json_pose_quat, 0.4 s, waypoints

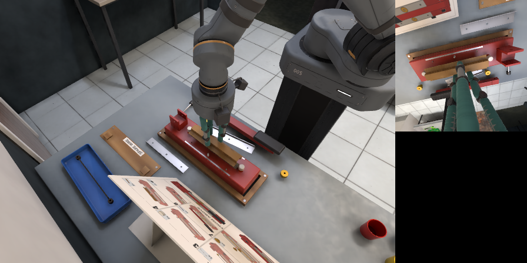R 418 -114 108, -1 1 -100, 50 -87 -2, 29. Base. Camera 724 129 665, -42 -42 -80, -68 74 -3
{"arm": {"position": [0.418, -0.114, 0.108], "rotation": [0.007, -0.966, -0.257, 0.005], "gripper": 0.029}, "base": [0.000, 0.000, 0.000]}

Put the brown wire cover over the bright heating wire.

{"arm": {"position": [0.418, -0.115, 0.095], "rotation": [0.003, -0.966, -0.257, 0.003], "gripper": 0.021}}
